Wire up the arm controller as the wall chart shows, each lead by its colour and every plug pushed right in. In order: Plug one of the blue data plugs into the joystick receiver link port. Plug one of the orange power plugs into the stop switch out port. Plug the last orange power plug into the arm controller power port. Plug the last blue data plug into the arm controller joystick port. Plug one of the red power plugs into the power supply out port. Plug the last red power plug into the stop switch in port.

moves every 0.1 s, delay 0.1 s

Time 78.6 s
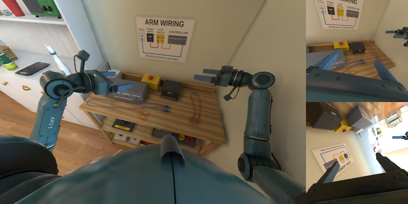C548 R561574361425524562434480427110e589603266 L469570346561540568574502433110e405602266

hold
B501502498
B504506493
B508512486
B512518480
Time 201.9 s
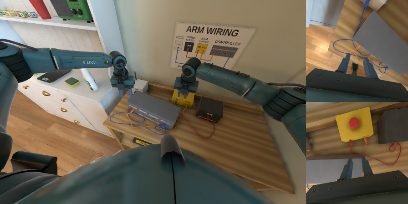C548 R548612359507598519594500466027e597556296 L465610358500600499600500491040e409534313

hold
hold
hold
hold
hold
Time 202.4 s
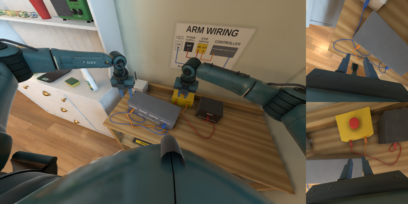C548 R548612359507598519594500466027e597556296 L465610358500600499600500491040e409534313

done
